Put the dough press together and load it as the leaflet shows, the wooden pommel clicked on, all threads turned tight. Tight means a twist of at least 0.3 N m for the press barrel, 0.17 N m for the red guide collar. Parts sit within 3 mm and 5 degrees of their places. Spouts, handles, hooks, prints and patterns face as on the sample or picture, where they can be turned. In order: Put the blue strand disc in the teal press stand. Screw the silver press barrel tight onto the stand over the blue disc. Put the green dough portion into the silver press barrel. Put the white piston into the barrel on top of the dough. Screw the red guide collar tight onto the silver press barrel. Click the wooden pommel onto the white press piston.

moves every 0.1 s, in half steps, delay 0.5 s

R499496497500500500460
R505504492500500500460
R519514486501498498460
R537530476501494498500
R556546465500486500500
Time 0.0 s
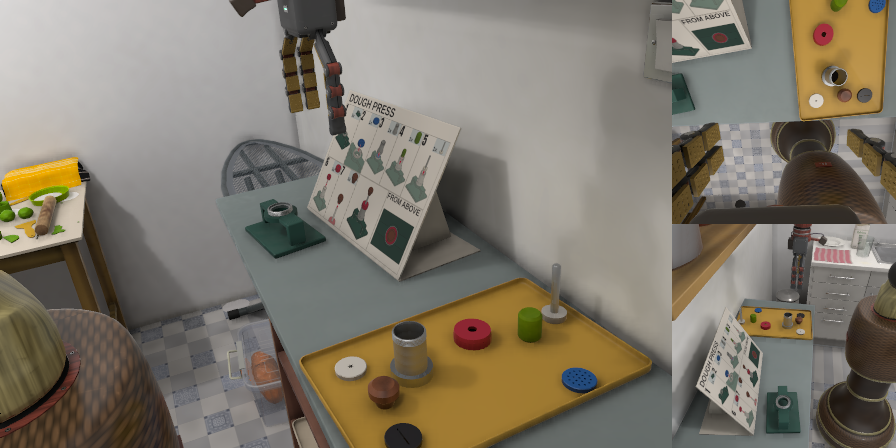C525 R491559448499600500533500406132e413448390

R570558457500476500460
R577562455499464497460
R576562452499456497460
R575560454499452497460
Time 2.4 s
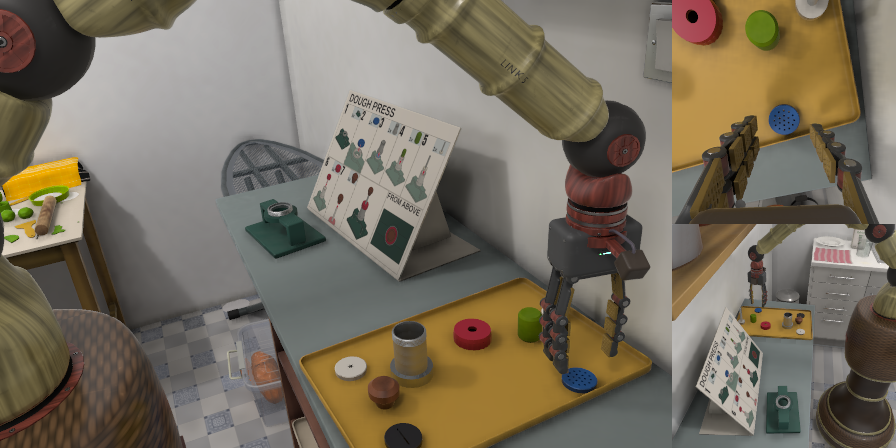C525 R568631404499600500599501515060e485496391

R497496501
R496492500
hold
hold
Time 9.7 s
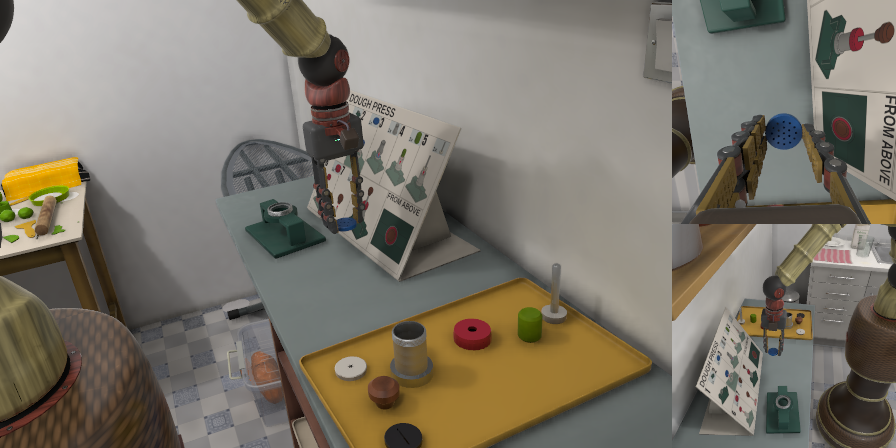C525 R489616498501600500591500540041e440477435

R432486580502496501500
R434490579
R439496572502498501500
R456504553
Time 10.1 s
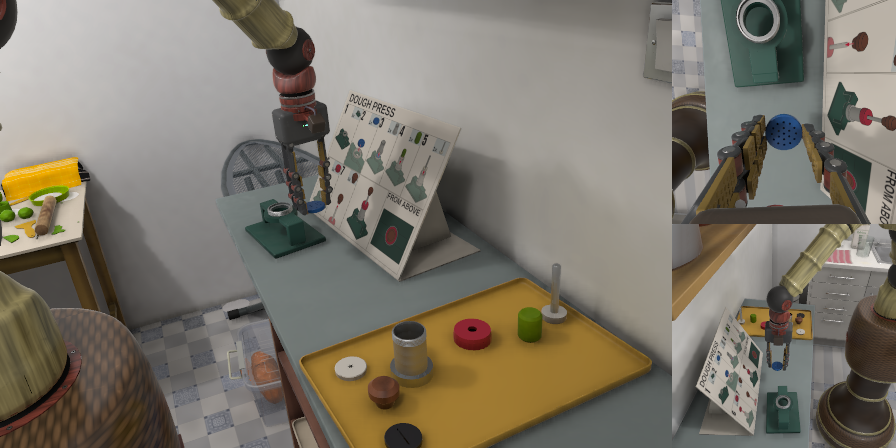C525 R475614516500600500589500546041e433480443

R473510530
R489508510
hold
hold
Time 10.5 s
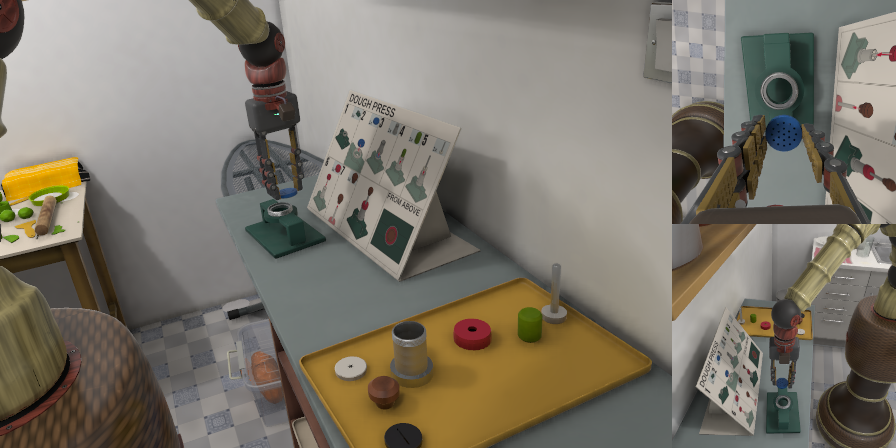C525 R461613534500600499588500548041e427484452

R498494496
R497496498
hold
hold
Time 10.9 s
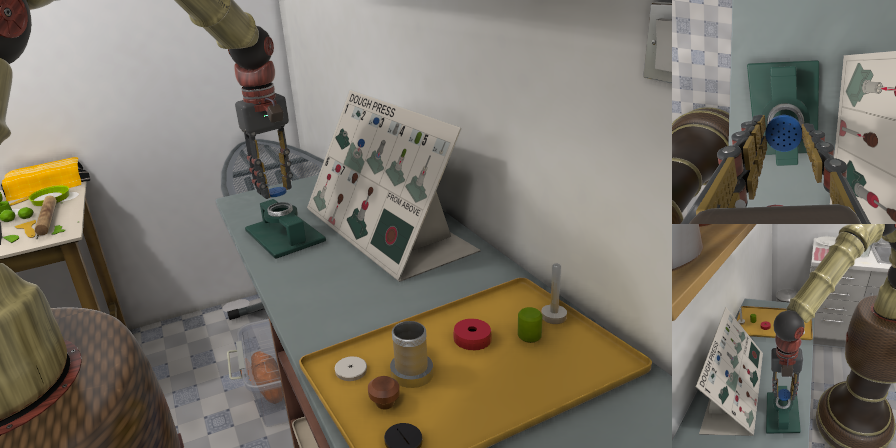C525 R458615538500600500588500548041e425487455

hold
R499496494
hold
hold
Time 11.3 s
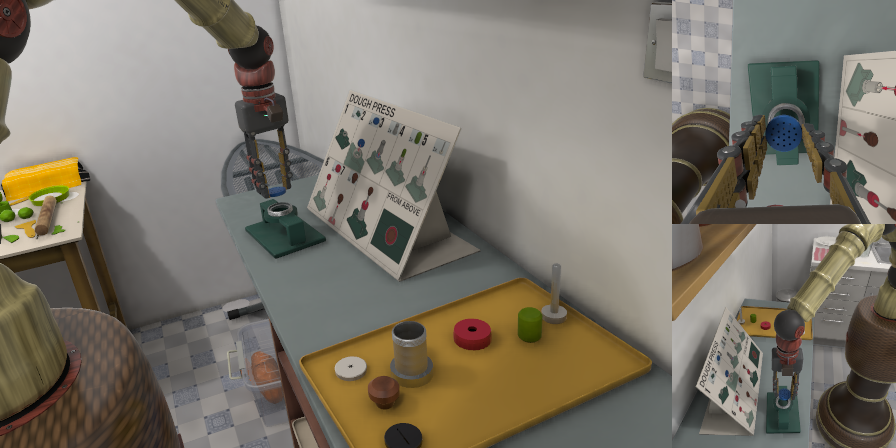C525 R457615538500600500588500548041e425487455

hold
R500506500
R502516501
R502528501
R500532500
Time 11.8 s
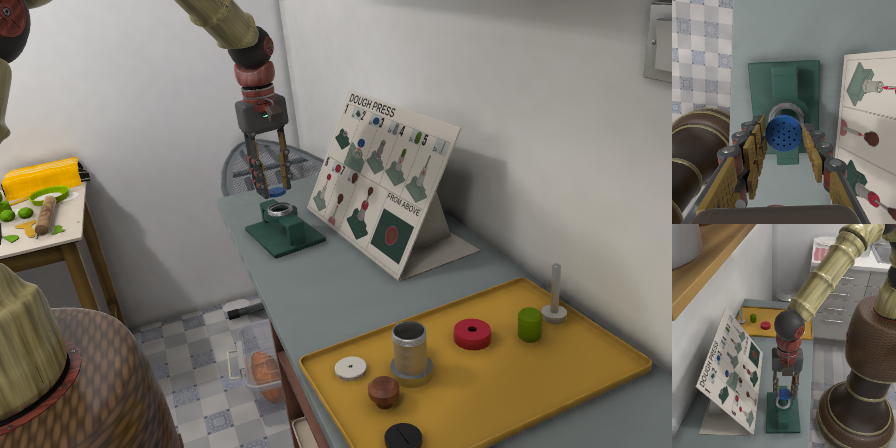C525 R457615538500600500588500548041e425486455

R498526499
R498512499501500498512
R498504496
hold
hold
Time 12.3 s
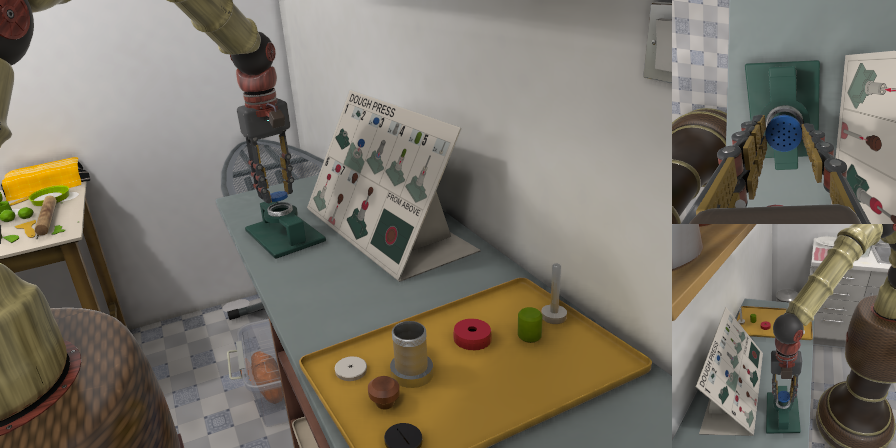C525 R458620538500600500588500548041e426490457

hold
hold
hold
R499496497
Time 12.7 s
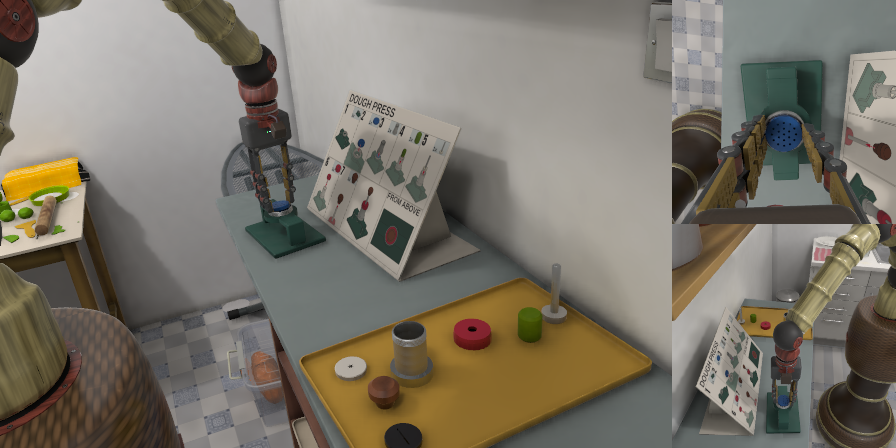C525 R458624538500600500588500548041e426491458

hold
hold
hold
hold
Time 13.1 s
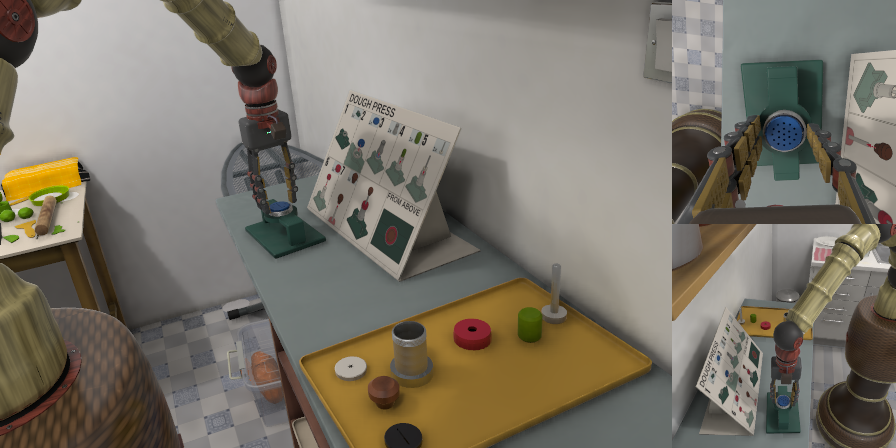C525 R458624538500600500588500548053e426491458

R499496497
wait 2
R502480489
R508468477500500500510
R521464449
R533470419
R541476403500504500500
R545484398500508500500
R544488400498510499500
R544490400497512501500
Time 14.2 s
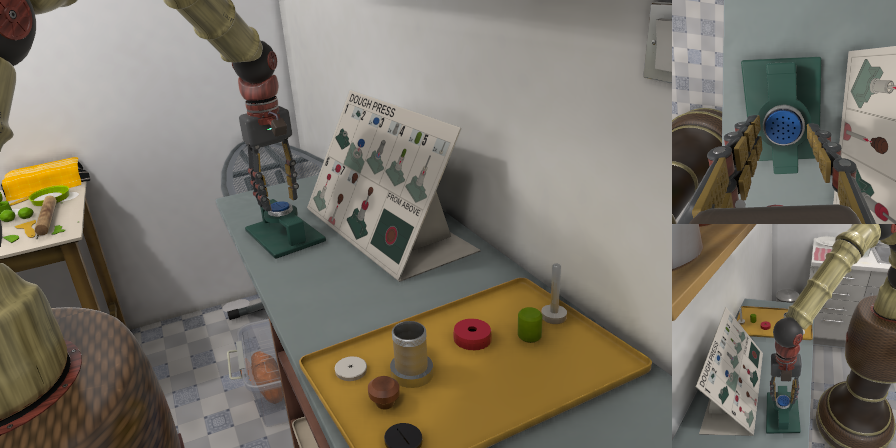C525 R459620535500600500588500548053e427487454

R544490400497512501500
R546492396498514499500
R546492396498514499500
R545492398498514499500
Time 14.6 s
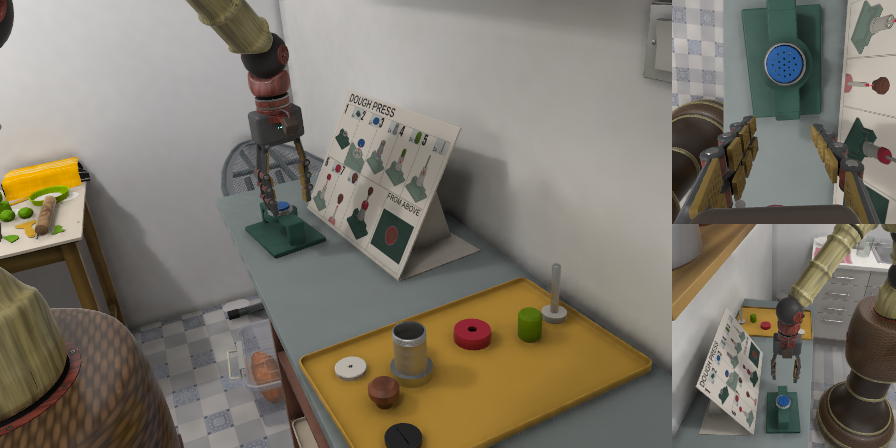C525 R469616515500600501590499545063e430477441

R545494398498514499500
R545494398498514499500
R545494398500512500500
R545494398498512499500
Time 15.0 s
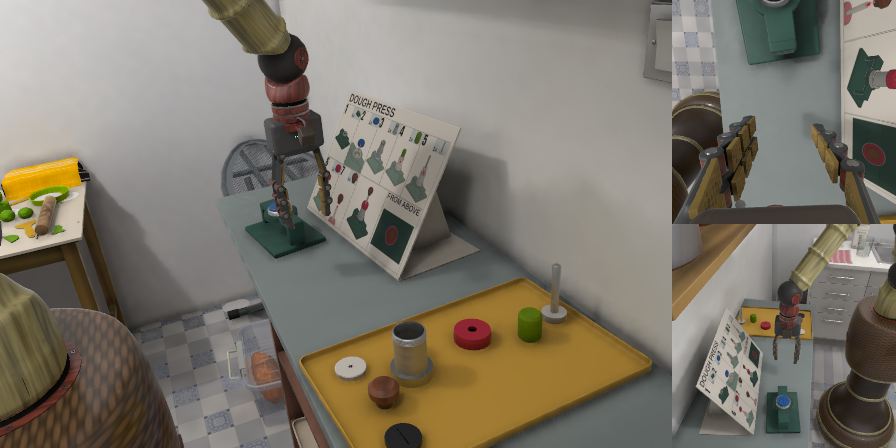C525 R478615493500600500593500536063e434472429

R546494396498514499500
R546494399498514499500
R545494398498514499500
R545496398498512499500
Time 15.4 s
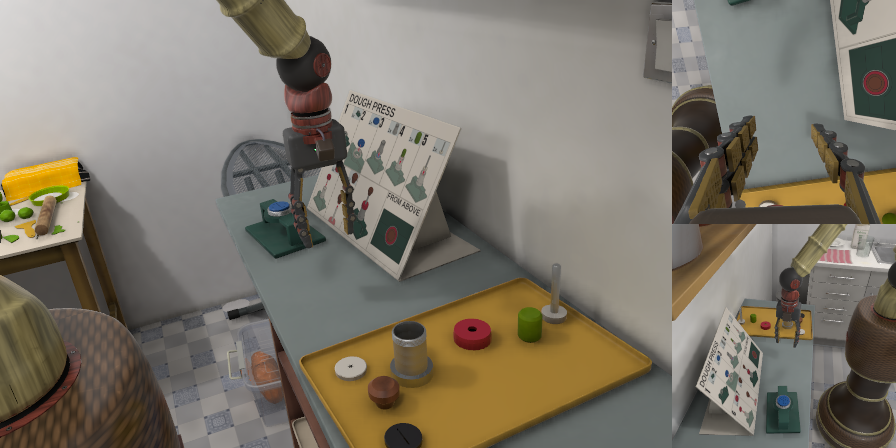C525 R488614472500600501597500526063e437468418

R546498396498512499500
R547500397498510499500
R545504401498508499500
R540510409497506501500
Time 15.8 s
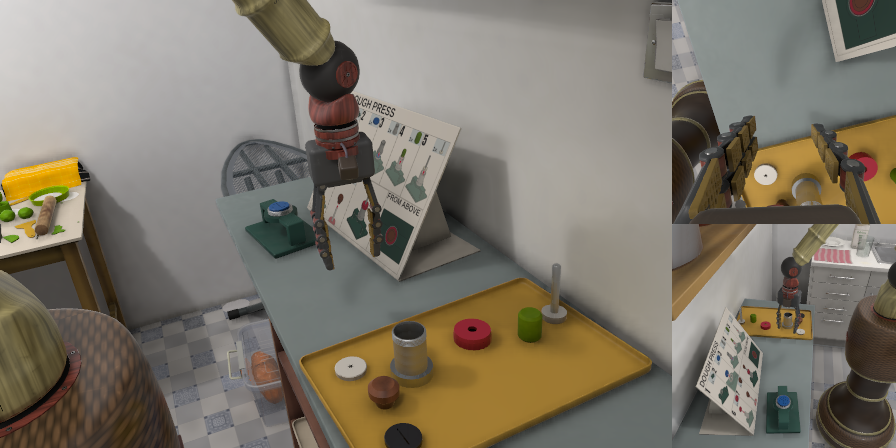C525 R498613450500600501599500516063e440465407

R529518433
R518522461
R505514484
R500502496
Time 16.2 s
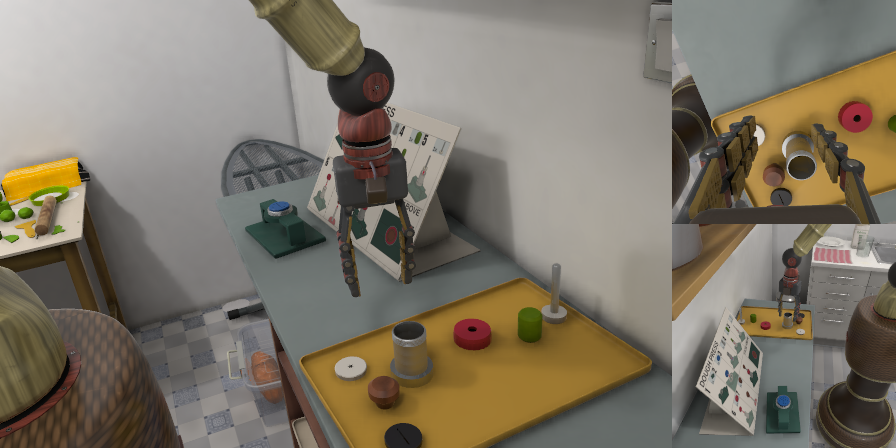C525 R509614426500600501600500508063e445465398

R498496499499500497500
hold
hold
hold
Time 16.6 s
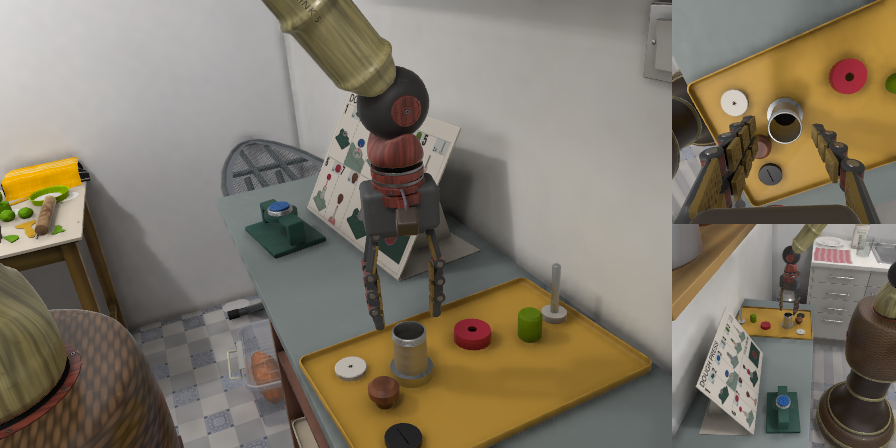C525 R513618416499600501600501506063e449468395

hold
hold
R500498500
hold
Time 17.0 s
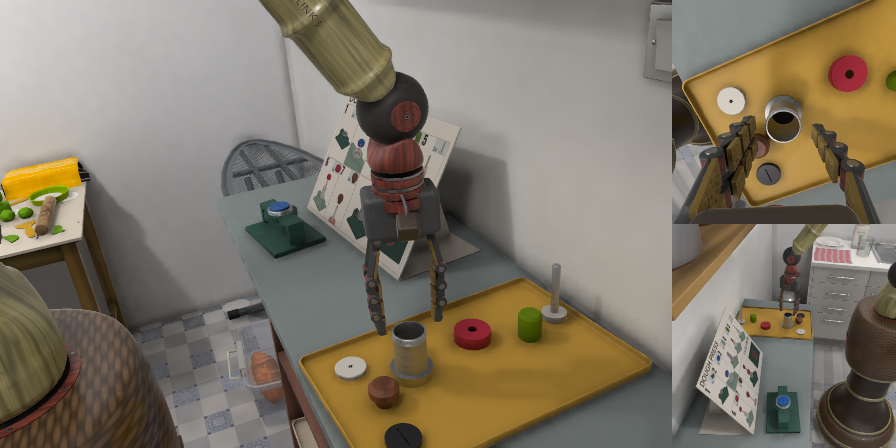C525 R513618416500600500600500506063e449467395

hold
hold
R498510496499500502500
R497526498
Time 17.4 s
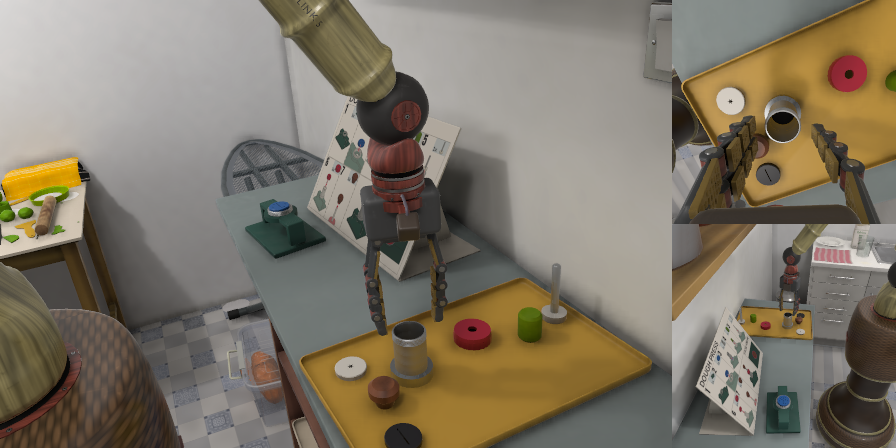C525 R513618416500600500600500506063e449468395

R497546498
R498554499
R498546499
R499528497500500500471
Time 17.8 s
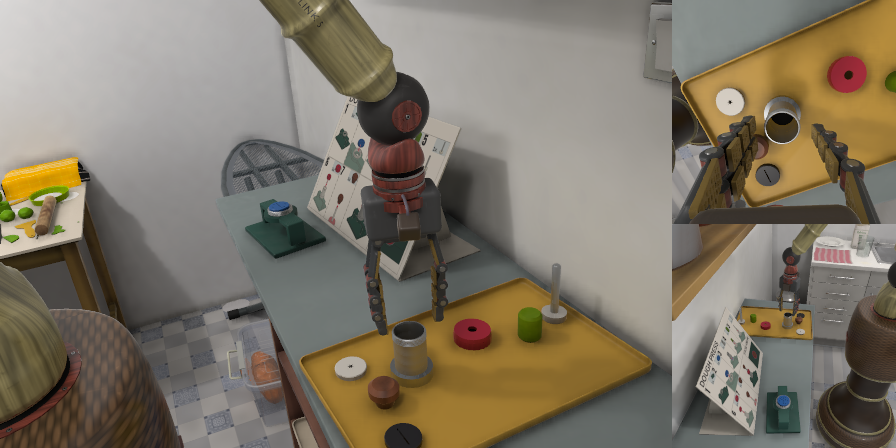C525 R513619416500600500600500506063e450468395

R498512496
R497504498
hold
hold
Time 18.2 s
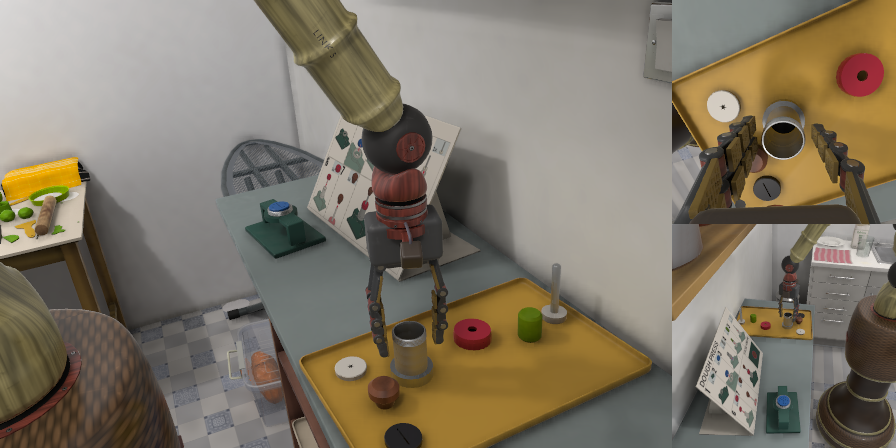C525 R513630417499600499600501506063e456474398

hold
hold
hold
hold
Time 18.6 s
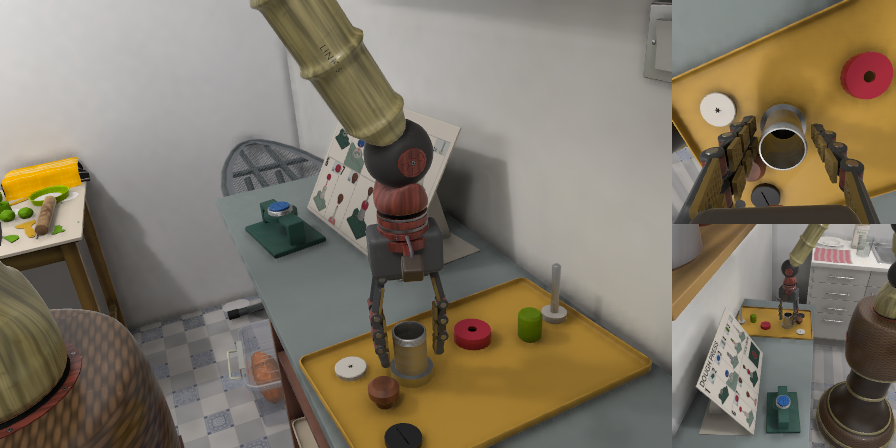C525 R513632417499600499600501506057e457475398

R496482502501500498490
R491464513
R478452541500496500500
R467450569500488500500
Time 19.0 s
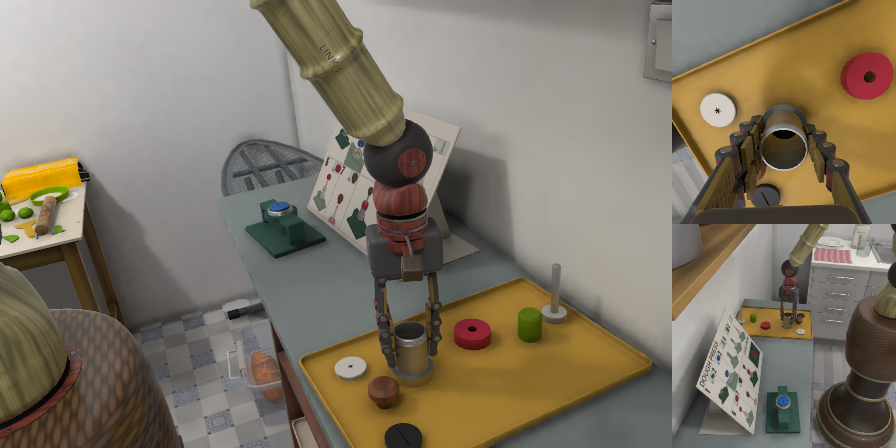C525 R513632417499600499600501506044e457475398

R460458588500474500500
R455468595502460501500
R451478597501444503500
R454478597501432503500
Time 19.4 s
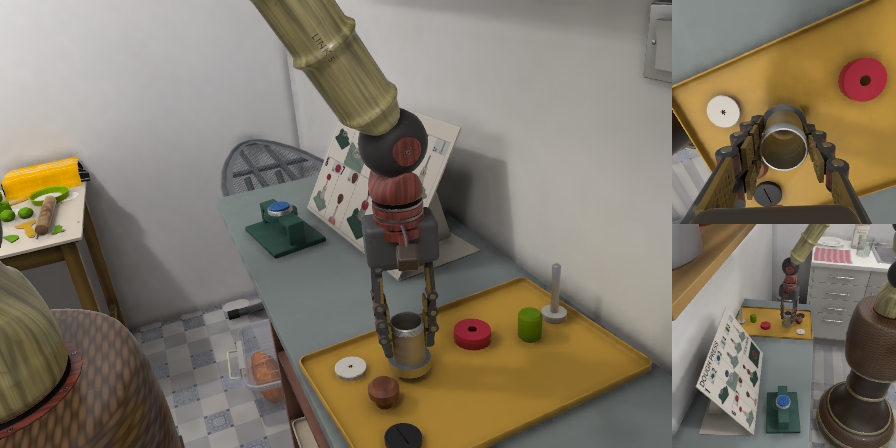C525 R511626421500600500600500507044e453472399

R454480597502426501500
R455480599503422502500
R452482600502422501500
R452484600502422501500
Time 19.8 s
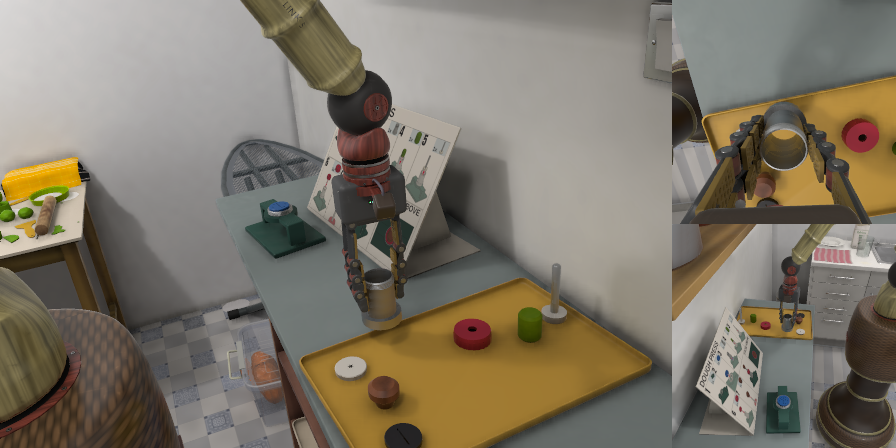C525 R502620441500600499594501535044e445469407

R452484600502422501500
R453484598503422502500
R455484599503422502500
R453484598502422501500
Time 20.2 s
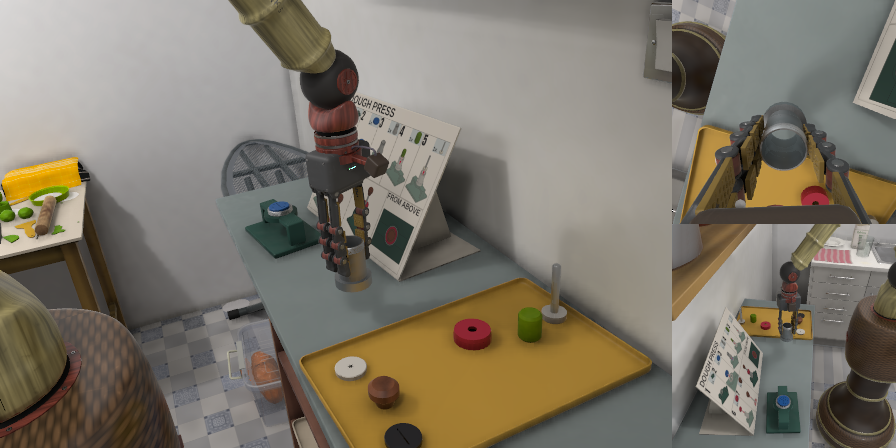C525 R491616465500600498555502584044e439468416

R453486598502422501500
R453486598502422501500
R454486597502424501500
R453484598502424501500
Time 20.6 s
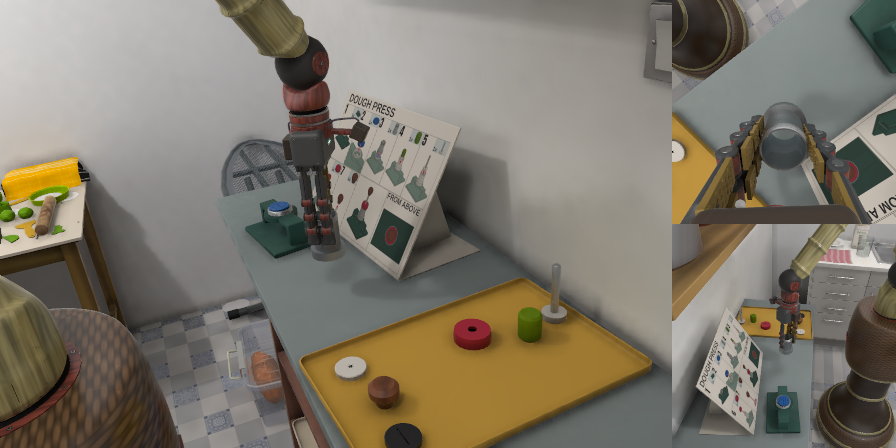C525 R482613484500600499507501600044e435470426

R453486598502430501500
R454488597502440501500
R455490595502456501500
R457494589502470501500
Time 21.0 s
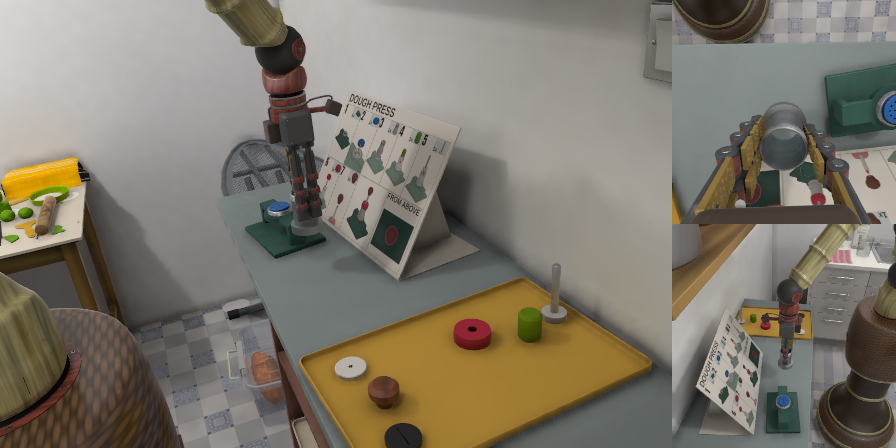C525 R473611506500600498451502587044e431474437

R468502565502484501500
R481510537
R491506513
hold
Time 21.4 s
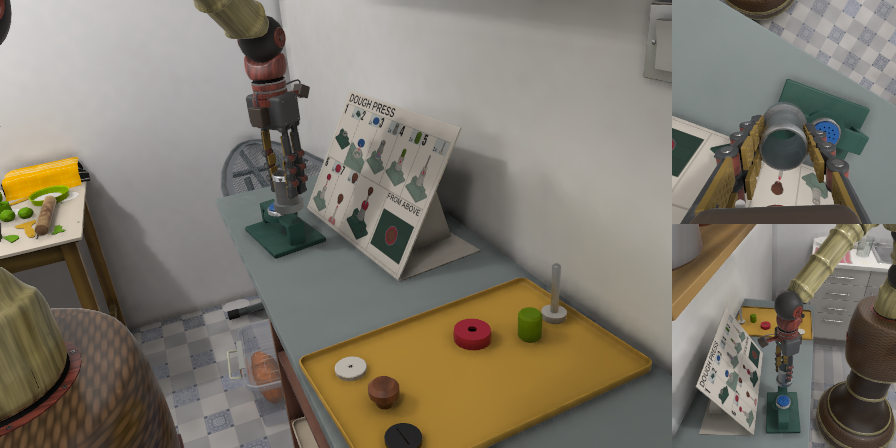C525 R462609530500600498417501555044e427481448

hold
hold
R498506499
R498516499
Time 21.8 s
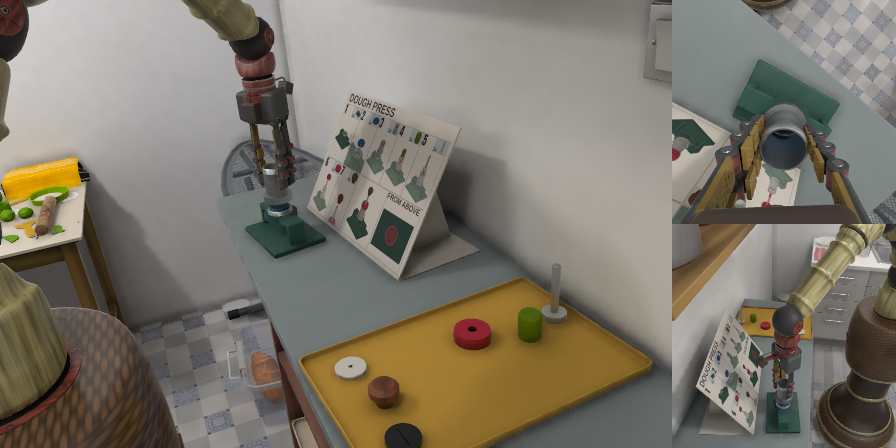C525 R458612538500600499414501551044e425486454

R499518497
R499512497
R499510497
R498508496501508498500
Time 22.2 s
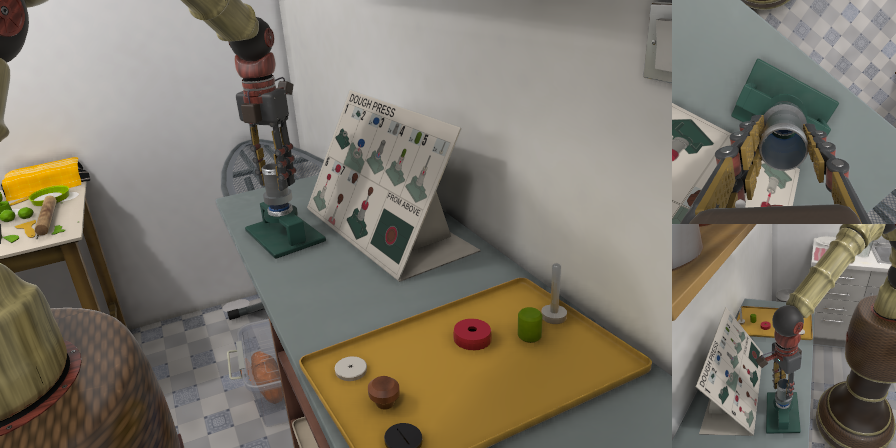C525 R458612538500600499414500551044e425486455

R499504497501546498500
R499500497501590498500
R499500497500610500500
R499500497500614500500
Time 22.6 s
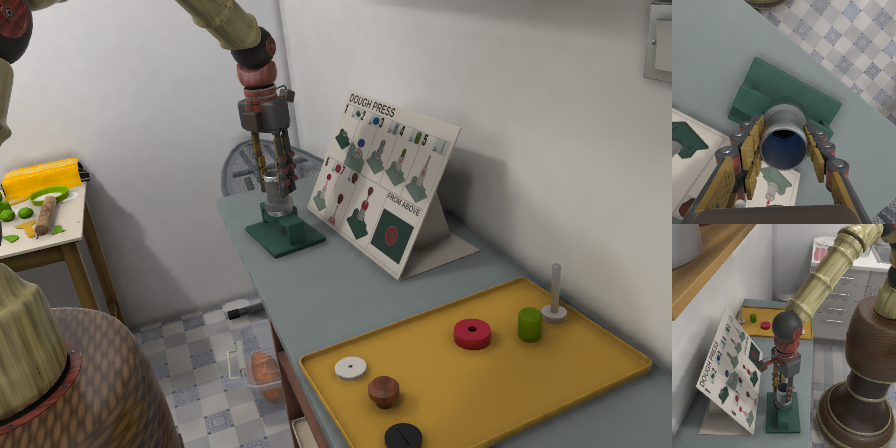C525 R458617538500600499415500552044e426488456

R499500497500614500500
R499500497501614498500
R499500497501616498500
R499500497501616498500
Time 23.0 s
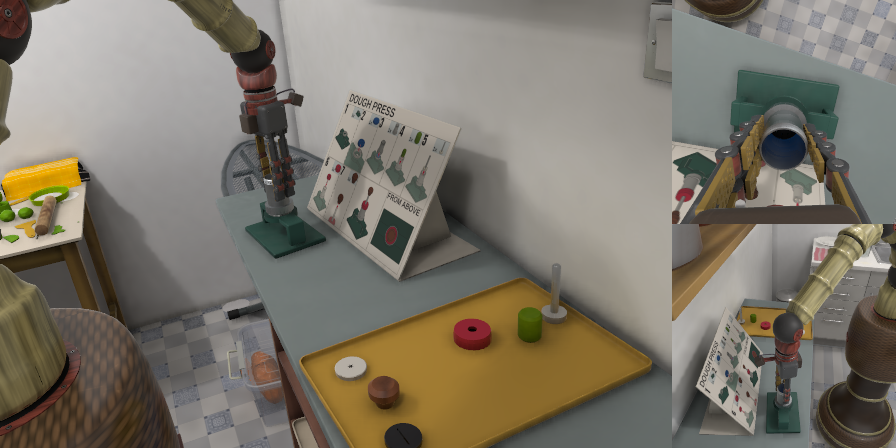C525 R458617538500600499463501593044e426489456

R499500497500614500500
R499500497501614498500
R499500497501616498500
R499500497501616498500
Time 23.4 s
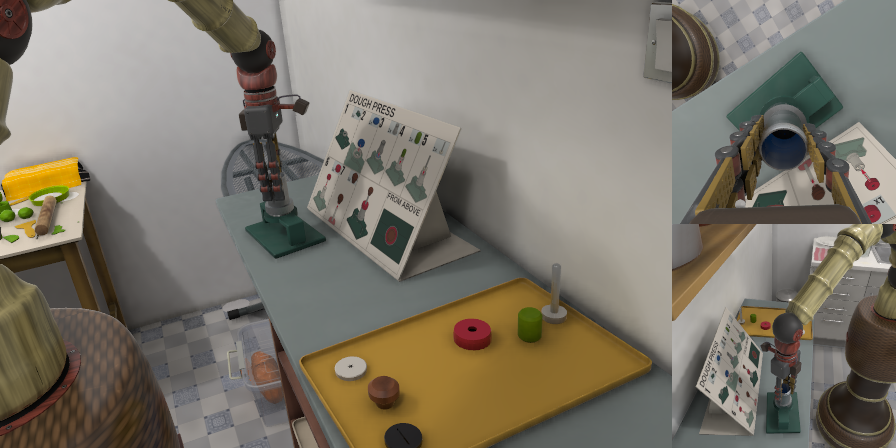C525 R458617538500600499536501593044e426489456

R499500497501614498500
R499500497501614498500
R499500497501614498500
R499500497501614498500
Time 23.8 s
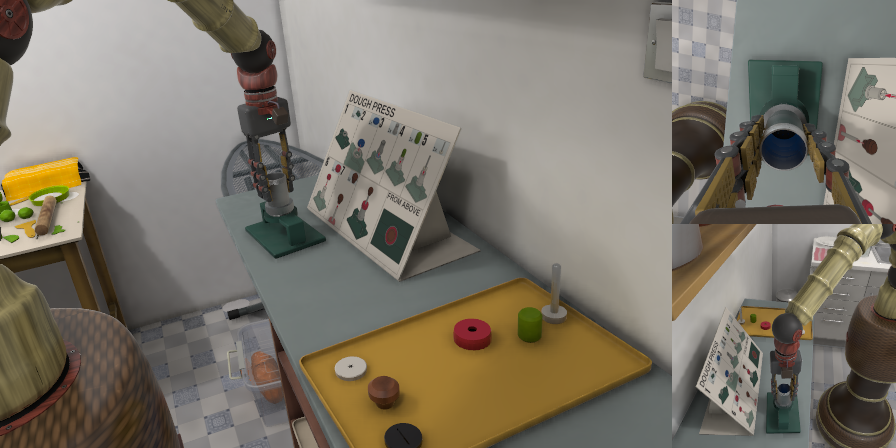C525 R458617538500600499597501524044e426489456

R499500497499616497500
R499500497499616497500
R498500496499614497500
R498500496501614498500
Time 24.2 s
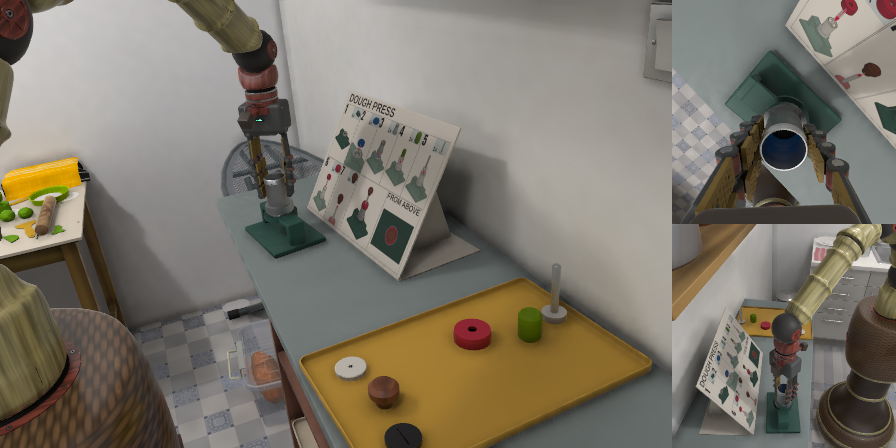C525 R458617538499600499583500444044e426489456

R499500497501614498500
R499500497501616498500
R499500497501616498500
R498500499501614498500
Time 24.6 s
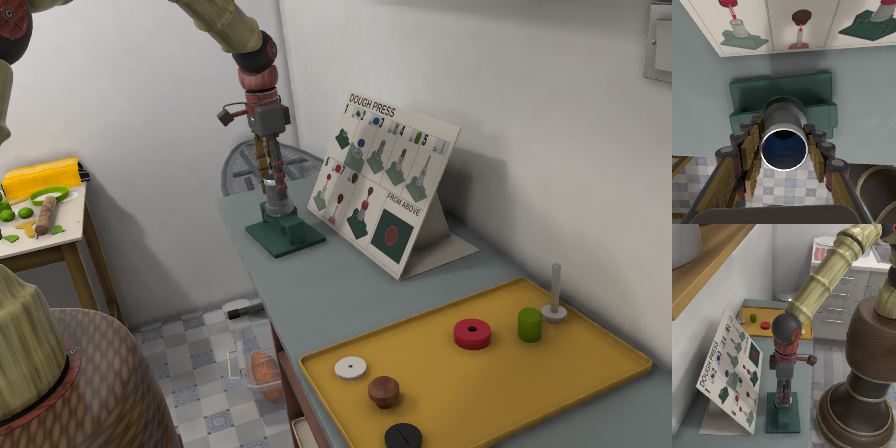C525 R458617538500600499522499403044e426489456

R498500499501614498500
R498500499501614498500
R498500499501616498500
R498500499501608498500
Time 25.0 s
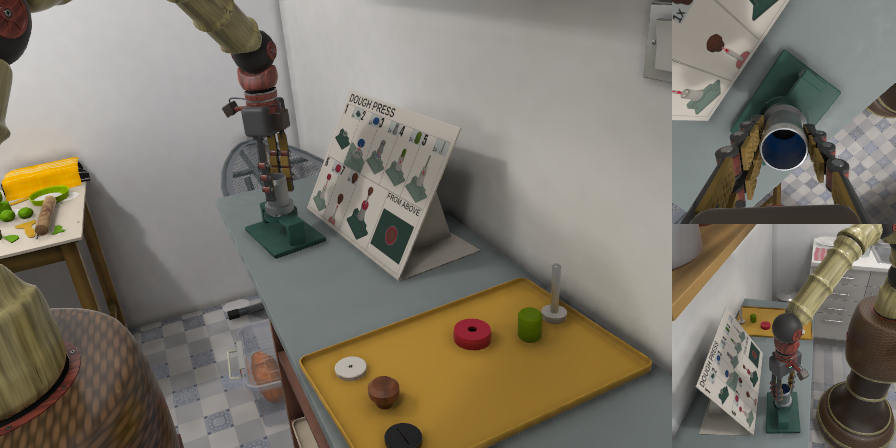C525 R458617538500600499433499426044e426489456

R499500497501568498500
hold
hold
Re505506515
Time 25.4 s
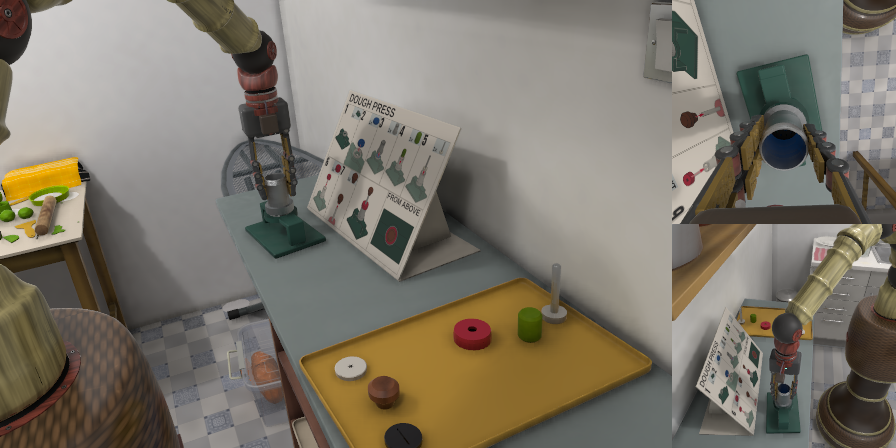C525 R458617538499600499400499490044e426489456

hold
hold
R499500497499500497512
hold
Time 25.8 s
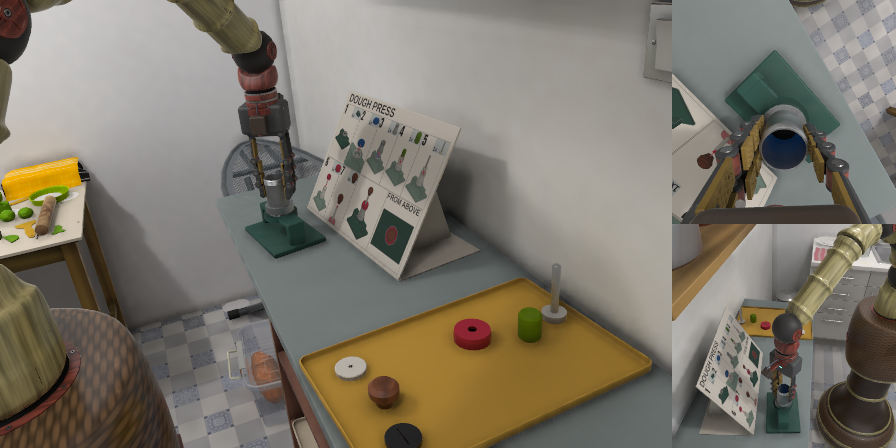C525 R458617538499600499402499520044e426489456

hold
R499500497500500500500
hold
hold
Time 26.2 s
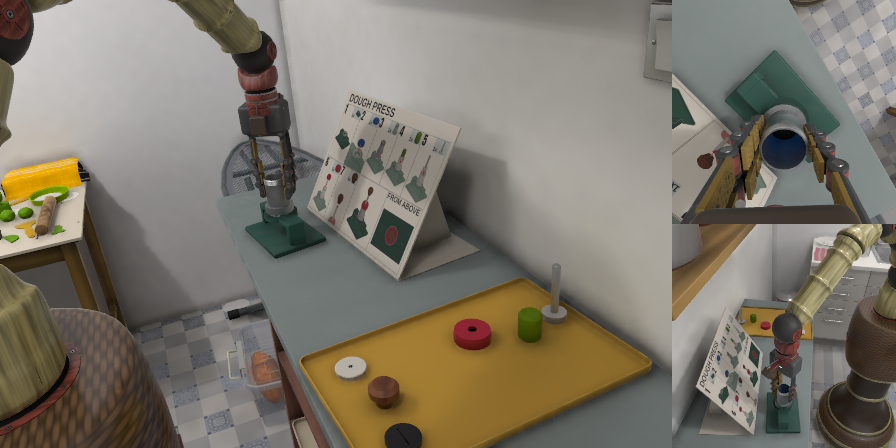C525 R458617538500600499402500520044e426489456

R498494496501492498500
R498494496501452498500
R498496499500408500500
R499496497499386502500
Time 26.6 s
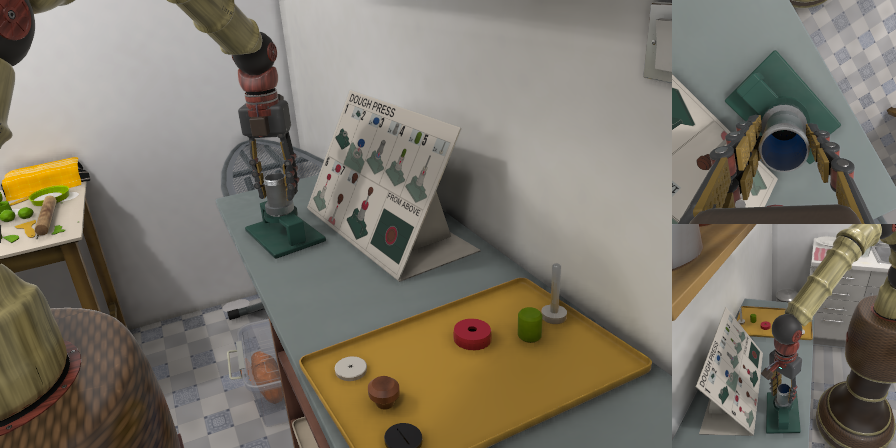C525 R458618538499600499402500520056e426489457

R499496497499382502500
R499494497500382500500
R499496497500382500500
R499496497500382500500
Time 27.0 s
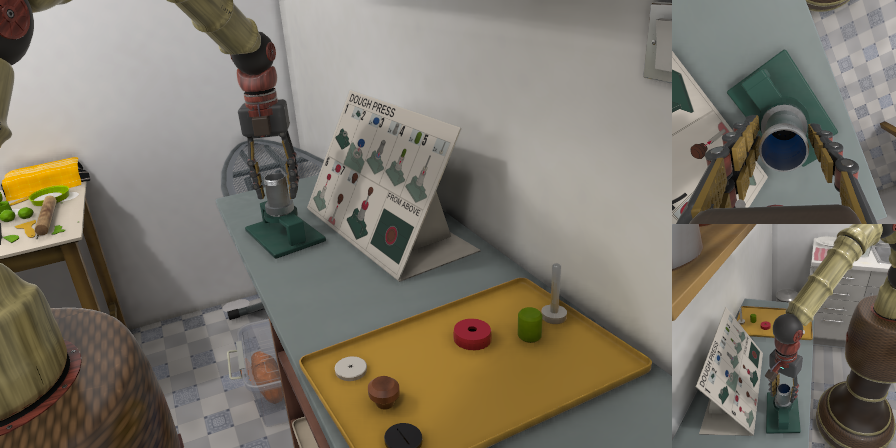C525 R458618538500600499403500475056e426489456

R499496497500382500500
R499496497499380502500
R499496497499380502500
R499496497500382500500
